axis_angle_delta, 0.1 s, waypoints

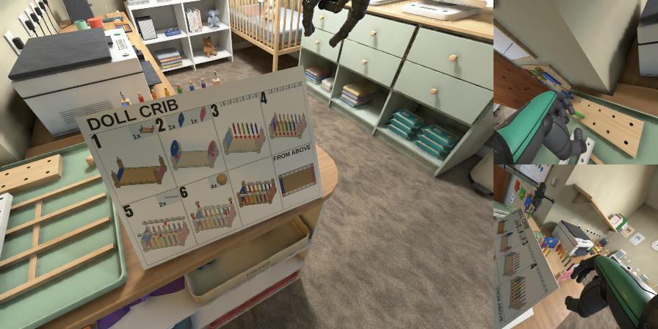R 656 -24 324, 8 29 -95, 26 92 30, 34, tips 15 22 124, 24 71 125, 6 71 125, -10 40 66, -21 39 60. L 422 695 165, 1 -1 -100, 8 -100 1, 16, tips 17 -25 106, 17 -69 108, 6 -44 74, -10 -41 66, -21 -39 60. Base. Head 11 34. Camera 170 18 457, 69 16 -71, 19 -98 -4

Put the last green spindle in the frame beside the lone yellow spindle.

right position: 0.0 0.0 0.0; rotation: -0.54 0.84 0.06 0.4; gripper: 3.3; thumb: 0.0 0.0 0.0; index: 0.0 0.0 0.0; ring: 0.0 -0.1 0.0; little: 0.0 0.0 0.0
left position: -3.1 5.5 -1.0; rotation: 0.04 0.03 1.00 11.8; gripper: 1.7; thumb: -0.1 0.2 0.1; index: -0.1 0.0 0.0; middle: 0.0 0.0 -0.1; ring: 0.0 0.0 0.0; little: 0.1 0.0 0.0
base: 0.0 0.0 0.0
head: -0.7 -0.3
